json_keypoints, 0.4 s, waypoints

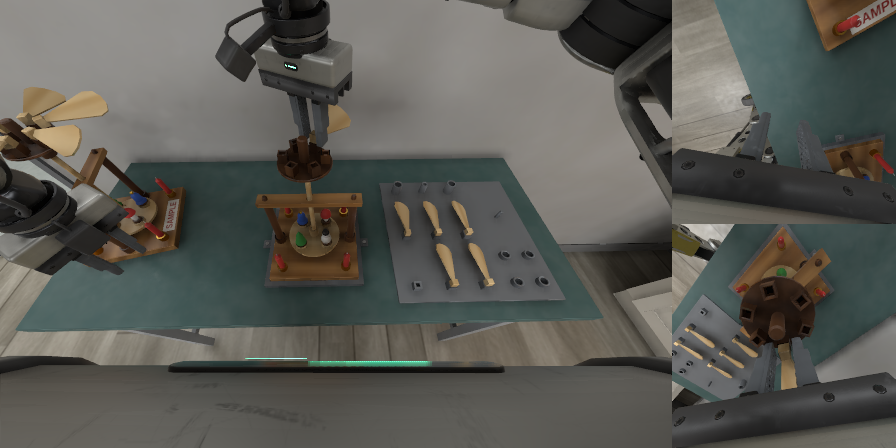R 425 37 1112, 3 -3 -100, 48 88 -1, 21. L 270 360 982, 0 0 -100, 89 -46 0, 34. Base. Head 0 57. Camera 110 0 1333, 55 0 -84, 0 -100 0
{"right": {"points": [420.7, 40.7, 1231.7, 415.0, 18.8, 1112.1, 434.8, 54.6, 1111.6]}, "left": {"points": [270.0, 359.8, 1102.4, 294.1, 347.4, 982.5, 246.5, 372.1, 982.4]}, "base": [0.0, 0.0, 0.000], "head": [0.001, 0.994]}

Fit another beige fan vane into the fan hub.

{"right": {"points": [408.4, 23.6, 1253.8, 401.4, -2.3, 1134.2, 424.2, 42.1, 1133.6]}, "base": [-0.1, 0.0, 0.000]}
